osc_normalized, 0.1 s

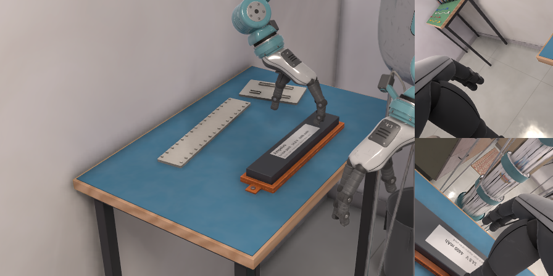R 104 -366 92, 0 1 -100, -29 96 1, 91, tips 15 -7 124, 21 100 125, 4 100 125. L 283 -25 135, 0 0 -100, -100 0 0, 96, tips 15 12 123, 21 -106 124, 4 -106 125. Base. Camera 957 497 736, -50 -70 -51, -80 60 -3

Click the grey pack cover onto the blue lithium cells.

[-0.055, -0.070, 0.082, 0.005, 0.006, 0.006, -0.95, 0.000, 0.000, 0.000, 0.000, 0.000, 0.000, 0.000, 0.000, 0.000, 0.000, 0.000, 0.000, 0.000, 0.000, 0.000, -1.00, 0.000, 0.000, 0.000, 0.000, 0.000, 0.000, 0.000, 0.000, 0.000, 0.000, 0.000, 0.000]
